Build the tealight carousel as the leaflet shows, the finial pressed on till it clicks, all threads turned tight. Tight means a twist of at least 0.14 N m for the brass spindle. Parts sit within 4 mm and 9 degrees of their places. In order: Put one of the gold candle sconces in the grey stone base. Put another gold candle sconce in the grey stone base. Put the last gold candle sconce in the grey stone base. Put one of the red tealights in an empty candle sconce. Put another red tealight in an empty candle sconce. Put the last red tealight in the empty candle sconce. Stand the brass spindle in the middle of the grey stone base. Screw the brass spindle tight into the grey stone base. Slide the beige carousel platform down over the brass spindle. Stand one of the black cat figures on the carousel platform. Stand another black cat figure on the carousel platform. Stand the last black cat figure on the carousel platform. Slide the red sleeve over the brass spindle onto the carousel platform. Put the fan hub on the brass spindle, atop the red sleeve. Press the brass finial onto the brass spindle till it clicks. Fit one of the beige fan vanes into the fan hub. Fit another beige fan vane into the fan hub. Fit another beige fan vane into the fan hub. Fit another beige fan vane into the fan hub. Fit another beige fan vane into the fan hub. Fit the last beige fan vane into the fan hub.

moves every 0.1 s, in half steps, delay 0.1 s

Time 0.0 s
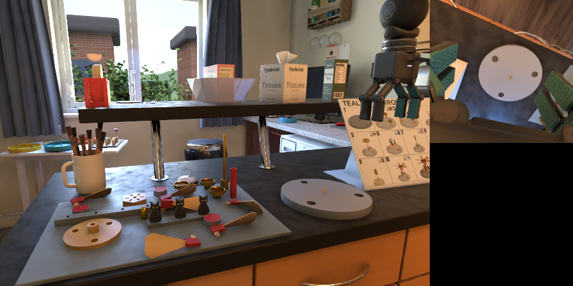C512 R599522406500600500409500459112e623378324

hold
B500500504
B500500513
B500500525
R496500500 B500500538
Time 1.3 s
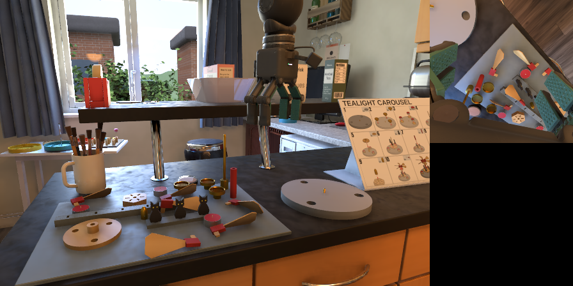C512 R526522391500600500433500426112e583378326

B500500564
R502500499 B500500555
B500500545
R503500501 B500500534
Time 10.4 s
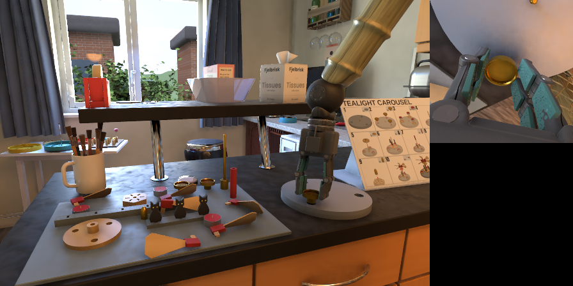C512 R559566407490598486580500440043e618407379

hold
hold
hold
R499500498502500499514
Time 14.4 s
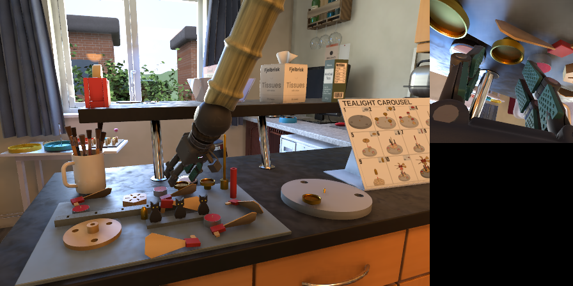C512 R474566435460576550422500437056e547418369

hold
hold
R499500498500500500460
R499500498500500500460
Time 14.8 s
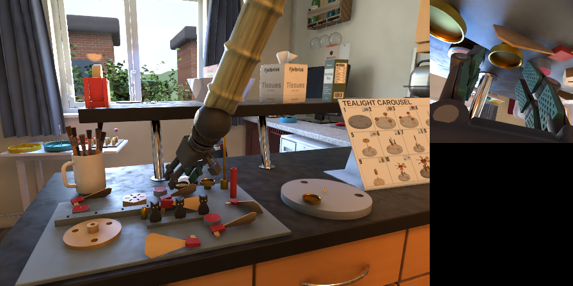C512 R474568435460576551422500437056e547419370

R500500500500500500460
R500498500500500500490
R502498499500500500490
R501498497500500500490
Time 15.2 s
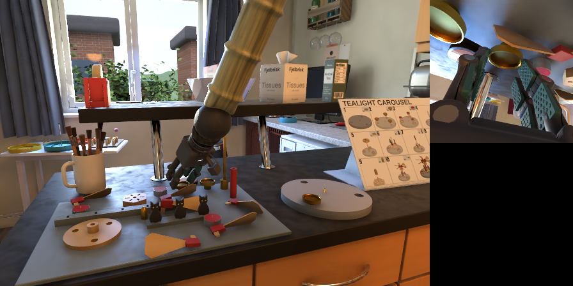C512 R474568435460576550422500437044e547419370

R499500498
hold
hold
hold
hold
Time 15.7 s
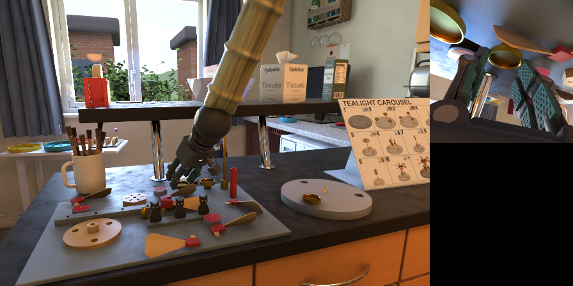C512 R474568434460576550422500437044e547419370

R500478500
R501456497
R511430489499504498500
R522412479499508498500
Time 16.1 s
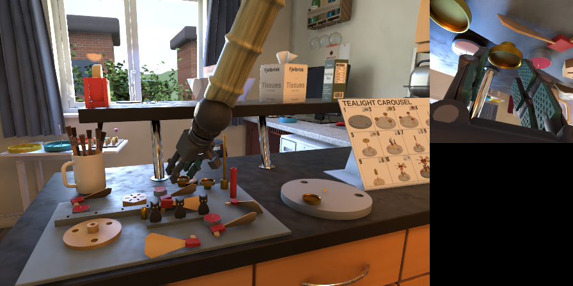C512 R475562434460576550422500438044e548415368

R536402465497514499500
R552404458497518497500
R576416464497522497500
R594434476497526497500
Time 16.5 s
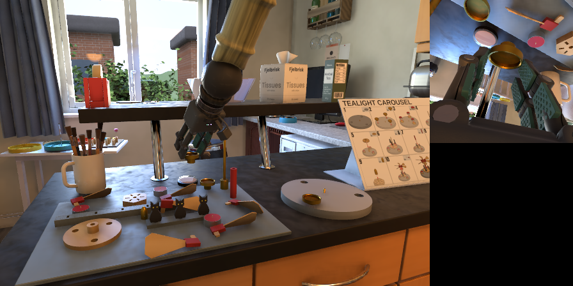C512 R484541427466578553416500446044e549398350

R610464496497526497500
R617492512499526498500
R619514524499524498500e542490520
R618526531499522498500
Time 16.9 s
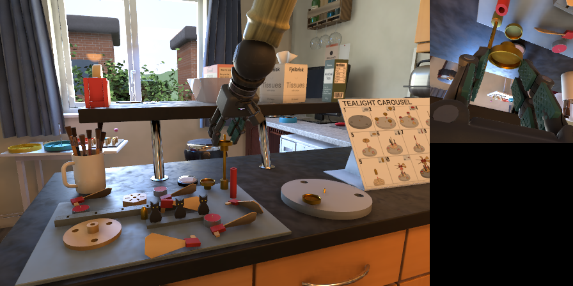C512 R508535427477578557407500463044e555388338

R616530534502522499500
R616532534502522499500
R614532533502520499500
R612532533502520499500
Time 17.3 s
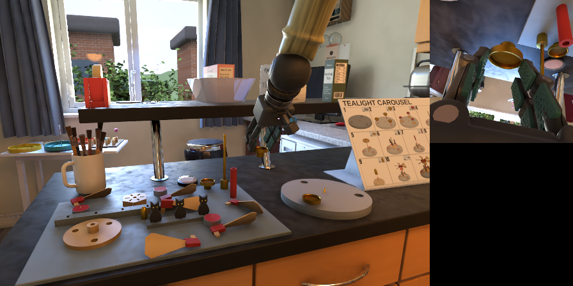C512 R533542435486578561402500478044e567389349

R615534535502520499500
R612534533504520500500
R600538530504518500500
R582540524504516499500
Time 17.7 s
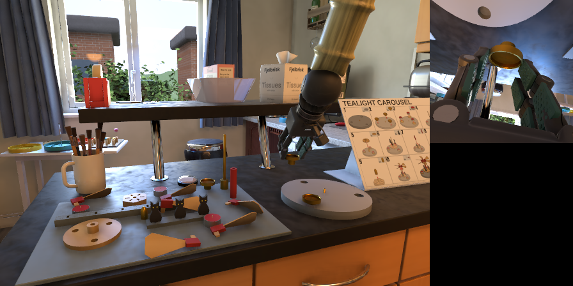C512 R558549442495577564400500492044e582393361

R546540512502510499500e531532541
R514534503e519528533
R500522500
R497510499
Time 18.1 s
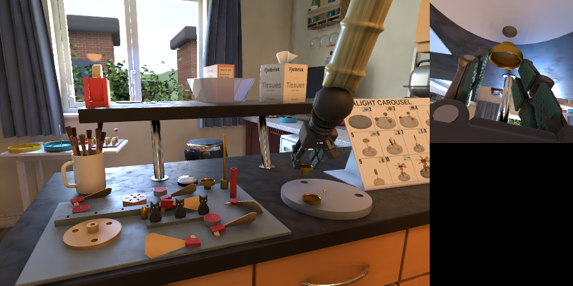C512 R566557445499576565400500498044e589399371

R499502496
hold
hold
hold
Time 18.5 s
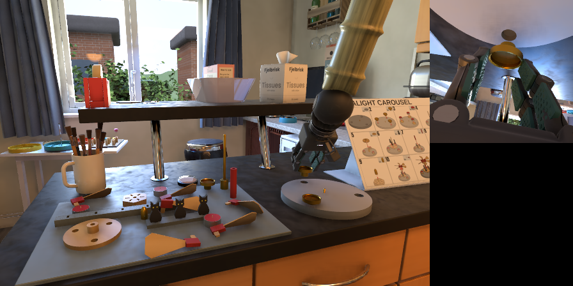C512 R566558445499576565400500498044e589401372

R501508502
R501516502502500499500
R501518502
R500516500
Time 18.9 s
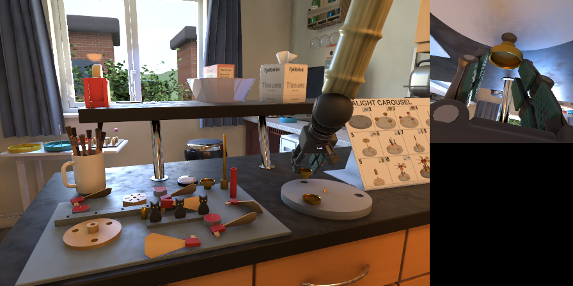C512 R567561445499576565400501498044e589402374

R499516498
R499516498
R499516498
R500514500
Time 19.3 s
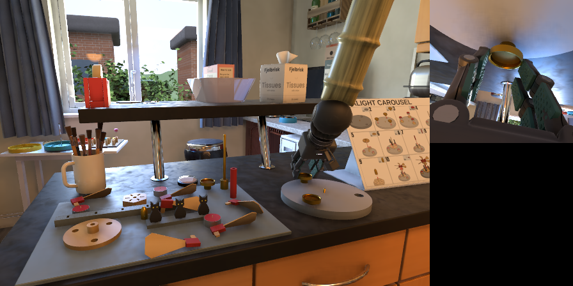C512 R567564445499576565400501498044e589405377

R500508500
hold
R499500498
hold
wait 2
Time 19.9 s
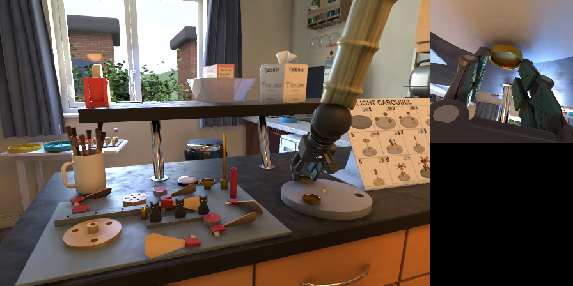C512 R567566445499576565400500498044e589407378

R499500498500500500513
hold
R500500500
hold
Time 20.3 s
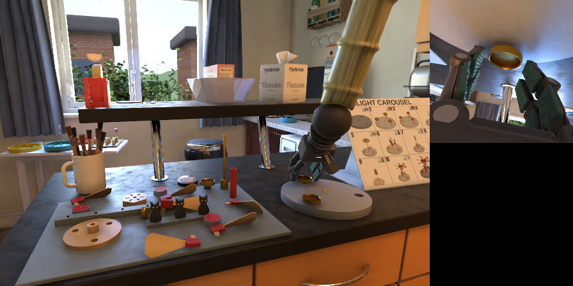C512 R567566445499576565400500498057e590407378

R499488498
R499470498
R497452486497510508505
R489440468494530522500e513448452
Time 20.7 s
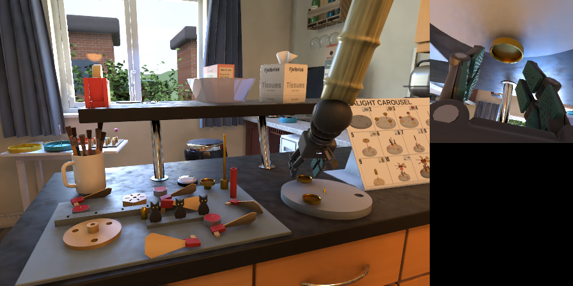C512 R567562445499576565400500499057e589405376

R484436448492550533500e517446446
R481444434491564542500e520450447
R477452430490572547500e522456451
R474456429490576547500e515458451
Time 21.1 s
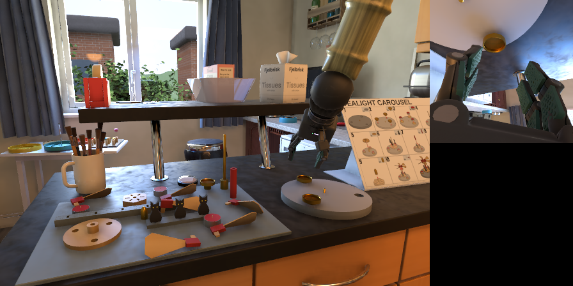C512 R563550433503580560411474538062e594394365

R469458433492578544500e476456439
R464464441492578544500e462464442
R451470451493578542500e477478462
R440478463495580541500
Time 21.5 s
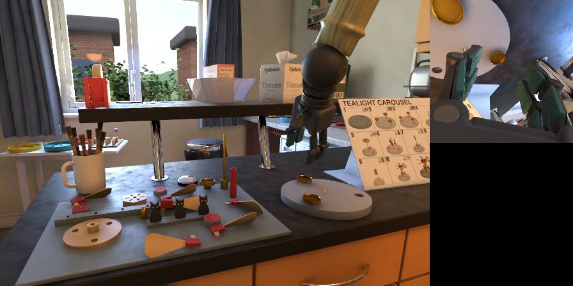C512 R556541419508585553460454579062e592385353

R433488477496582538500
R421496486497582536500
R412498489499582535500
R411498492500582534500
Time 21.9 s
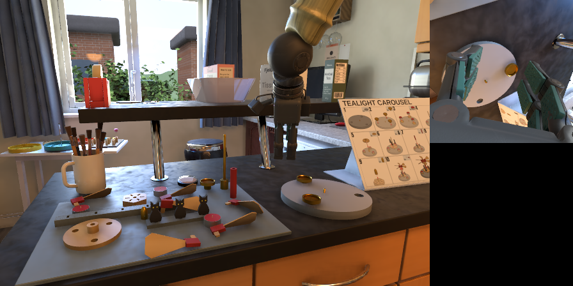C512 R540539415514588545526453584062e587385352

R412498496502582532500
R412500496501582530500e432520501
R414504499502584527500
R421508507504584526500e436530508
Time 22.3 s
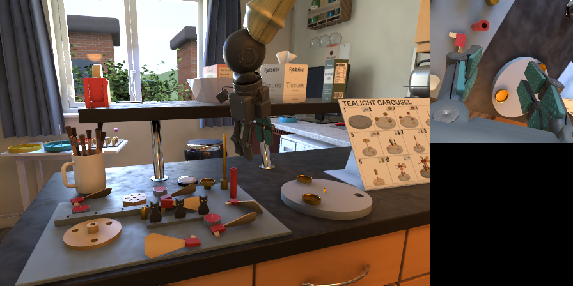C512 R521539414519591536580465548062e574389353

R433514520507584523500e441536514
R444522533509584522500
R453532544508586520500
R459538555509586518500
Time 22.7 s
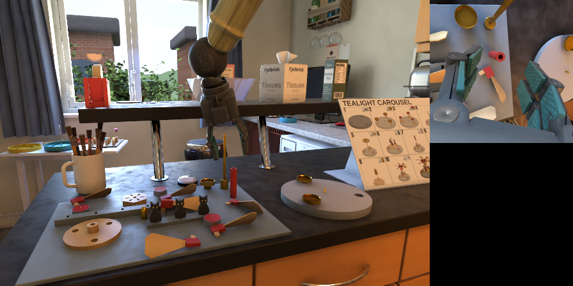C512 R507543419524593527597479486062e559397355

R466542563511584517500e450564537
R470544566514584514500e472570556
R477540563513578510500e491572564
R480534553512566508500e499566558
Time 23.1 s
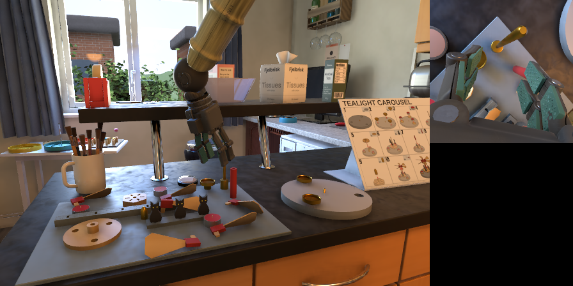C512 R499552432529594518569492428062e549411364

R485526538509550507500e502550542
R490514523506532504500e495532521
R494506511505518502500e492516507
Re496504500
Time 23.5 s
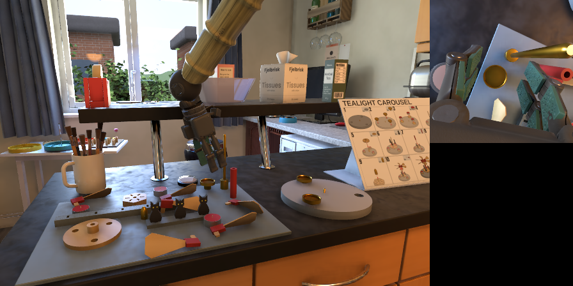C512 R497557440532594513541499409062e548422374

R500500500
hold
hold
R500514496500500500494
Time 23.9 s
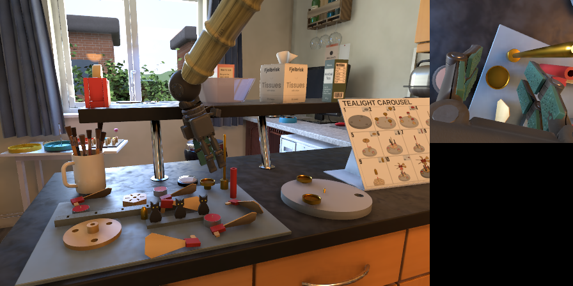C512 R496558441531594514540500408062e547423374

R500530494
R500540496
R499540498
R500534500
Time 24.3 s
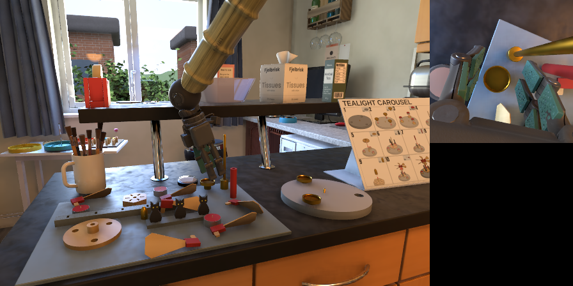C512 R496564440532594514540500408056e545426375

R499522498
R499510498
hold
hold
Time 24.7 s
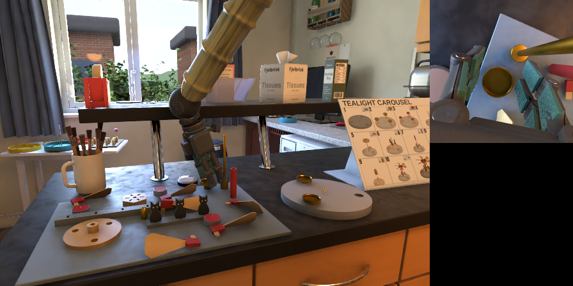C512 R496569440532594514540500408056e544429376

R500498500500498500460
R500498500500498500460
R501498497500500500460
R501498497500500500460
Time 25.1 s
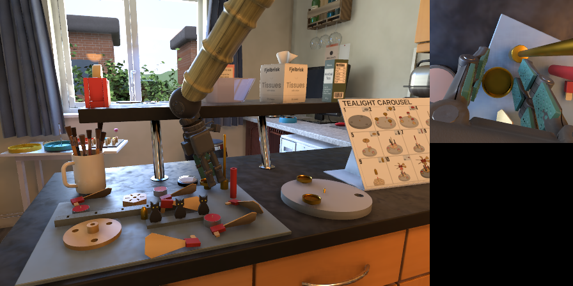C512 R496569440531594514541500409044e544429376

R499498498500500500490
R499498498500500500490
R499500498500500500490
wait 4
R500478500
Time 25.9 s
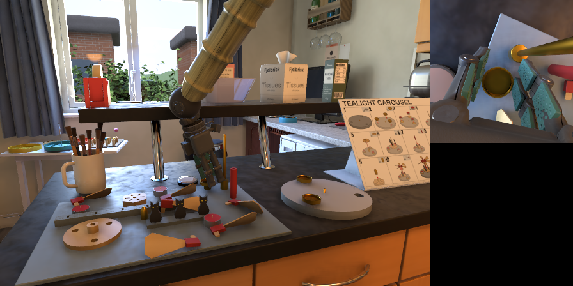C512 R496569440531594514541500409044e544429376

R500456496
R504434477500504500500
R507424452500506500500
R508422426500510500500
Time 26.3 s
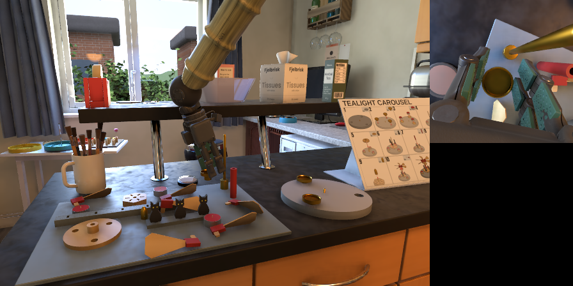C512 R497559437531594513539500408044e547424374

R510430404500512500500e515422440
R510434395498512501500e516422436
R513434392498514501500
R521436395497516499500
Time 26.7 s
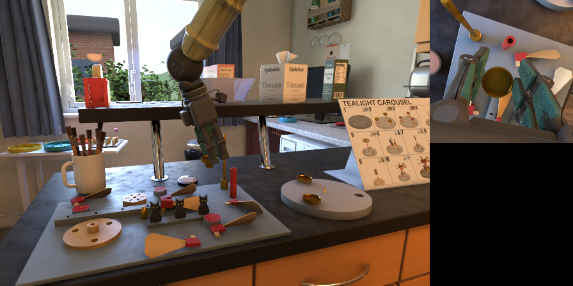C512 R499544417531594511532501405044e551407362

R533440399497516499500
R557450409498516501500
R581462421498516501500
R601478441497516499500
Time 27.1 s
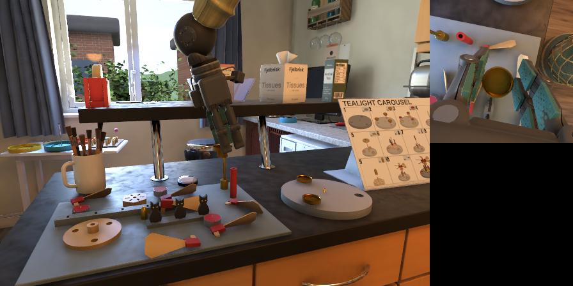C512 R509532396531595508520501402044e559391348

R614490457497516499500
R619498469497514499500
R620500472499514498500
R623498473499514498500
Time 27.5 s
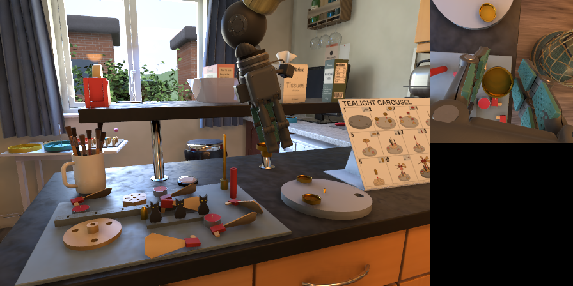C512 R533530387532595503510500400044e575381341

R622500476499514498500
R622506487499514498500
R619514503499514498500
R610526530499516498500
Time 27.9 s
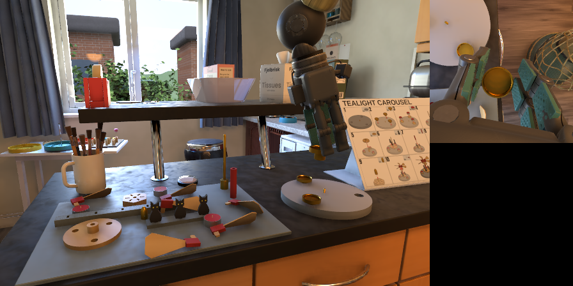C512 R557530383532595500500500400044e589376337

R598538554500516496500
R580548578500514496500
R565552590501514497500
R559552597501514497500
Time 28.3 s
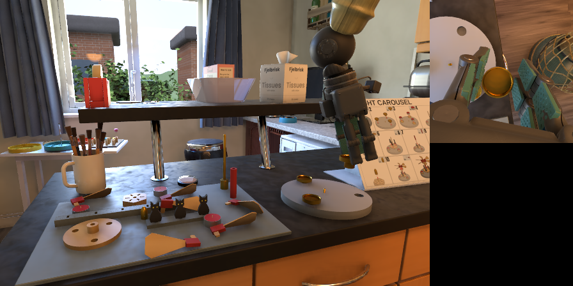C512 R579539396533594495487499401044e596380346

R559552595501512497500
R552556585504510499500
R542556569504508499500
R522548541502506499500
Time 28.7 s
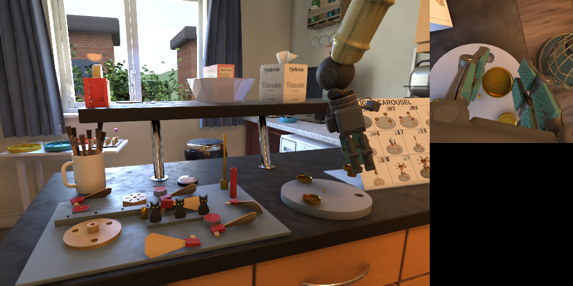C512 R591551415533594492478499402044e599391363

R508538514
R503524501
R499510498
R499502498
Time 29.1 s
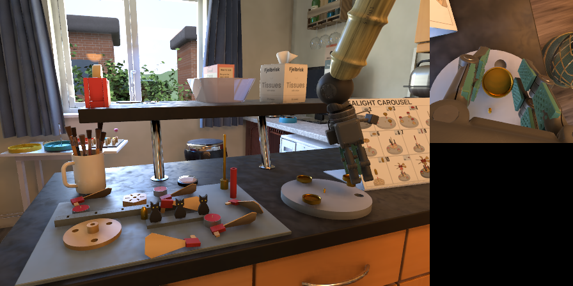C512 R593559419533594492476500403044e597398370

hold
hold
hold
R509504494
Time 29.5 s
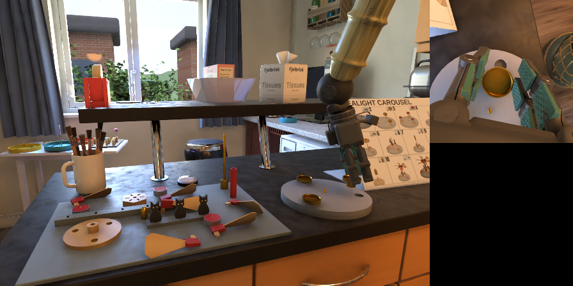C512 R593559419533594492476500403044e597398371

R519508493
R524510491
R522510491
R513514495
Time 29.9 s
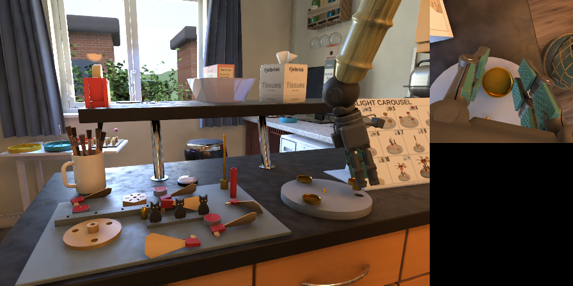C512 R597561417533594492476500403044e598399371

R504516499
R499516498
R499516498
R501516497
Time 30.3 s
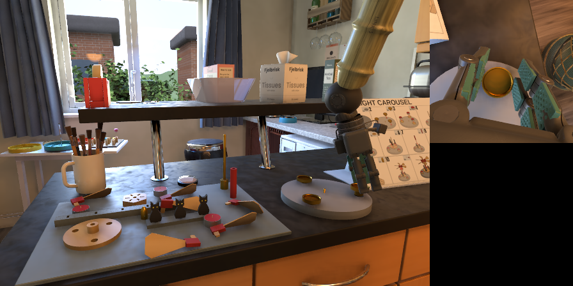C512 R598565417533594492476500403044e597401373

R499516498
hold
hold
hold
R500502500500500500513
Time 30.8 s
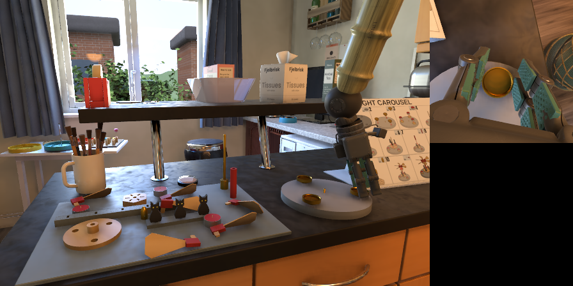C512 R598567417533594492476500403044e596402375

hold
hold
hold
R501488497
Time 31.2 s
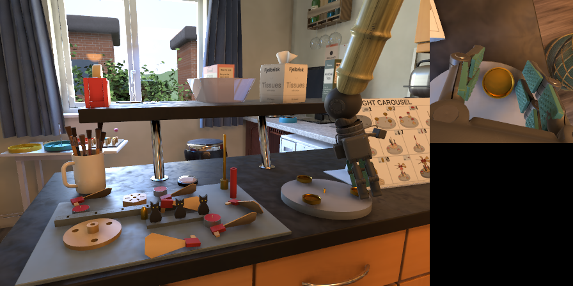C512 R598568417533594492476500403057e596403375

R499472498
R484458493496488501505
R459454484488470503500
R432462475481450505500
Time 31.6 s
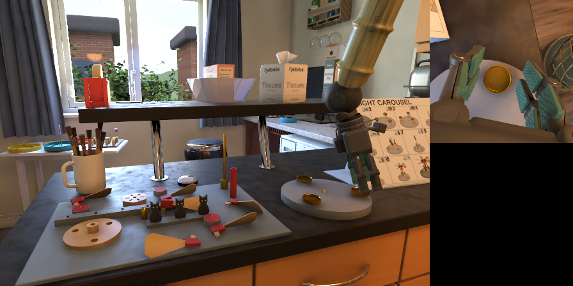C512 R597563417533594492480499402058e598399372

R408478467472432506500
R394488464469422508500
R391490463469420510500
R390492461468418512500
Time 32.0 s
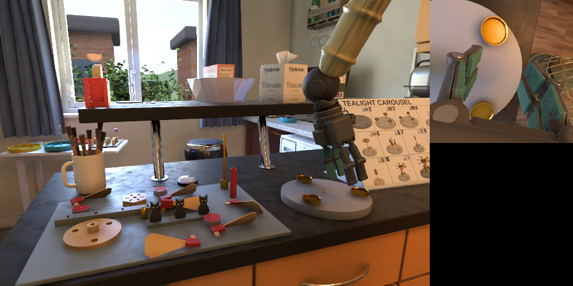C512 R579557410533594489527480406062e605399372

R390492461468418512500
R390496461469418514500
R390500461469420514500
R390502461469420514500
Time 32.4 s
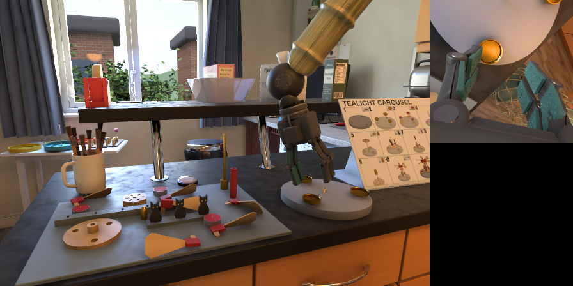C512 R555555402531594487578467447062e608408380

R388504462470418516500
R388506462471418518500
R390510461471420518500
R392512461472422517500
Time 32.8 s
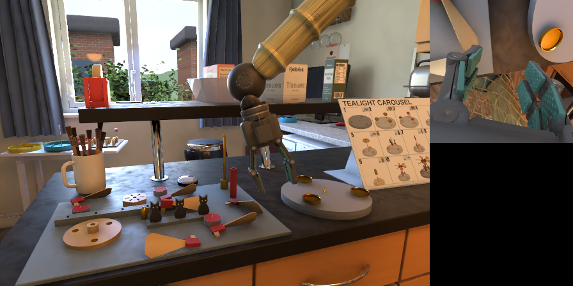C512 R531556394530594484595471510062e602420390

R397512463472424517500
R408510467476432516500
R424510472480444514500
R444508479485458512500
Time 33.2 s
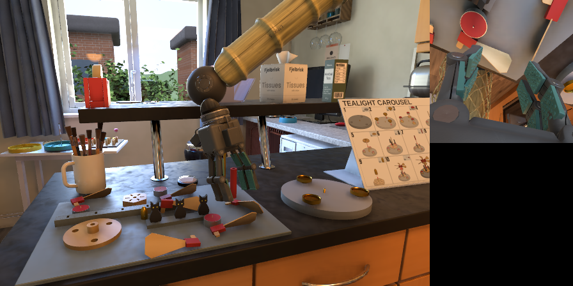C512 R508558387529594481576489564062e589432395

R463506487490474508500
R479502491493486505500
hold
hold
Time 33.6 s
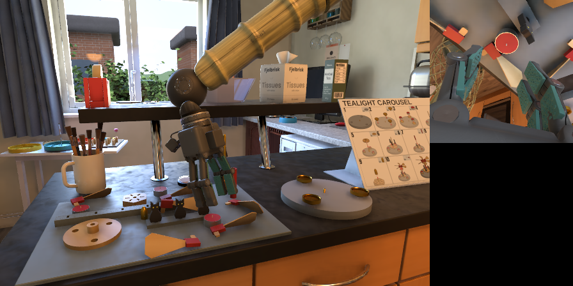C512 R500559384529594480559499581062e583436396

R501500497
hold
hold
R504516500500500500487
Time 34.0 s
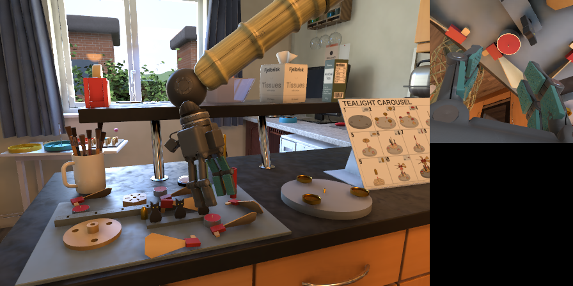C512 R499559384528594480559500581062e583436396

R506530500
R506540500
R502540499
R499532498
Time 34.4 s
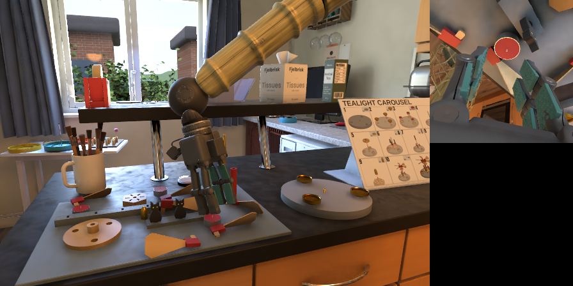C512 R500565384528594480559500581049e581439397

R499520498
R501510497
hold
hold
